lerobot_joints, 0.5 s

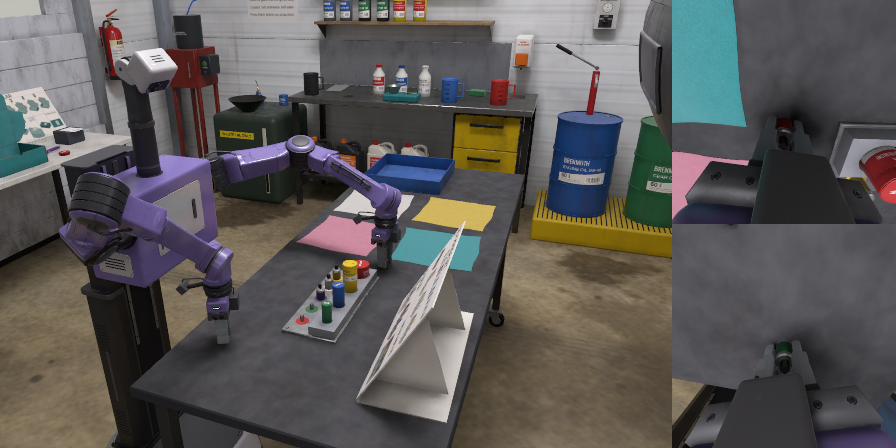R joints 136 31 35 138 -64 -54 70, 329 -143 19, 0 0 -100, 44 -90 0, 23. L joints 102 50 61 74 -51 -87 37, 587 367 21, 0 0 -100, -15 -99 0, 23. Torso joints 672. Base. Camera 1033 -1098 817, -35 85 -40, 93 37 -2
{"right_j1.pos": 136.0, "right_j2.pos": 31.2, "right_j3.pos": 35.0, "right_j4.pos": 137.5, "right_j5.pos": -63.8, "right_j6.pos": -53.6, "right_j7.pos": 70.2, "right_grip.pos": 24, "left_j1.pos": 102.4, "left_j2.pos": 50.0, "left_j3.pos": 60.7, "left_j4.pos": 74.2, "left_j5.pos": -50.8, "left_j6.pos": -87.4, "left_j7.pos": 36.9, "left_grip.pos": 24, "t1.pos": 672.2, "forward.pos": 0.0, "left.pos": 0.0, "turn_left.pos": 0.0}

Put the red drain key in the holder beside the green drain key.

{"right_j1.pos": 138.9, "right_j2.pos": 28.7, "right_j3.pos": 43.1, "right_j4.pos": 131.5, "right_j5.pos": -48.5, "right_j6.pos": -60.9, "right_j7.pos": 67.5, "right_grip.pos": 0, "left_j1.pos": 106.7, "left_j2.pos": 52.1, "left_j3.pos": 62.3, "left_j4.pos": 77.4, "left_j5.pos": -48.4, "left_j6.pos": -93.9, "left_j7.pos": 40.7, "left_grip.pos": 14, "t1.pos": 672.5, "forward.pos": 0.1, "left.pos": 0.0, "turn_left.pos": 0.0}
